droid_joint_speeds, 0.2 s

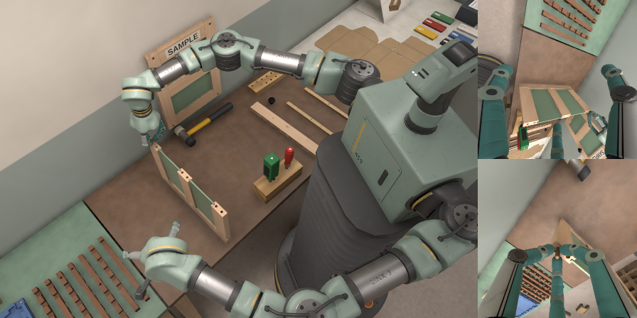R joints 95 42 -105 56 -113 95 37, 630 -415 269, 6 -4 -100, -62 78 -7, 12, tips 0 -14 146, 12 7 146, -12 7 146. L joints 90 14 -83 59 -108 84 5, 669 2 335, 18 -42 -89, 94 -18 28, 142, tips 0 82 147, 72 -42 146, -72 -42 146. Torso joints 495. Base. Camera 539 349 1233, -14 -52 -84, -95 31 -3

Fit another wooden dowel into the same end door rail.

[0.12, 0.00, -0.03, -0.02, 0.00, 0.13, -0.08, 0.89, 0.000, -0.005, 0.005, 0.004, 0.002, 0.005, -0.009, 0.004, 0.005, 0.00, 0.00, 0.00, -0.01, 0.00, 0.00, 0.00, 0.00, 0.000, 0.000, 0.000, 0.000, 0.000, 0.000, 0.000, 0.000, 0.000, 0.000, 0.000, 0.000, 0.00]
